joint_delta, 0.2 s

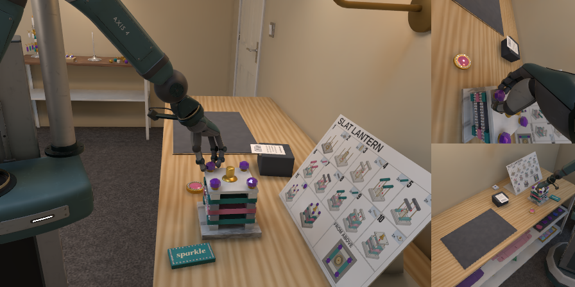R joints -89 18 122 5 -28, 71 501 151, 28 2 -96, -36 93 -9, 30, tips 16 24 124, 22 69 125, 4 69 125. Torso joints 615. Base. Camera 766 121 545, -80 46 -39, 48 88 5

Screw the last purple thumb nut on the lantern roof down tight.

R500500500500500493t500504500i500496500m500495500 B500500500
